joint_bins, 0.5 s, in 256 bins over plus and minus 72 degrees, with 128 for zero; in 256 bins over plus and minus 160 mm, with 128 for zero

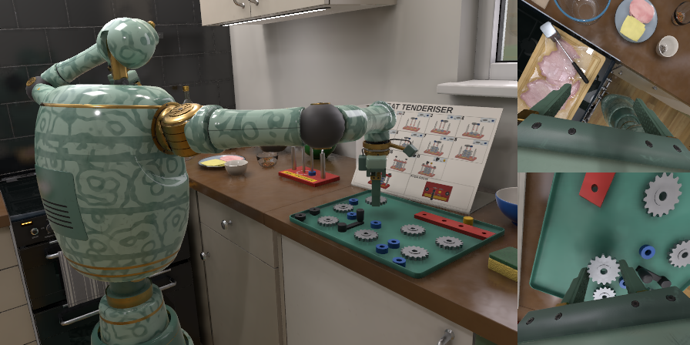R joints 117 81 -116 89 -118 100 -136, 432 -535 51, 0 0 -100, -92 -39 0, 54. L joints 163 77 -113 131 159 -128 99, 335 330 284, 29 0 -96, 0 -100 0, 110. Torso joints 320. Base. Camera -594 -989 446, 74 61 -27, 62 -78 -6

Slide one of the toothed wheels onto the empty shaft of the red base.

130 105 135 129 132 136 150 113 129 128 128 128 129 128 128 255 127 128 128 128
